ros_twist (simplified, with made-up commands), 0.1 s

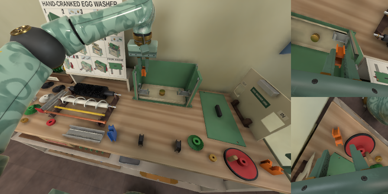R 353 -423 93, 15 16 -98, -75 66 -1, 45. L 610 103 223, 13 1 -99, -6 100 0, 18. Base. Head 11 45. Camera 199 15 455, 69 13 -71, 19 -98 0

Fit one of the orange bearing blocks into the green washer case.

right_twist: {linear: {x: -0.013, y: -0.026, z: -0.002}, angular: {x: 0.00, y: 0.02, z: 0.04}}
right_gripper: {position: 0.045}
left_twist: {linear: {x: 0.165, y: 0.102, z: 0.096}, angular: {x: -0.01, y: 0.01, z: -0.12}}
left_gripper: {position: 0.000}
cmd_vel: {linear: {x: 0.000, y: 0.000}, angular: {z: 0.00}}
head: {pan: 0.00, tilt: 0.00}
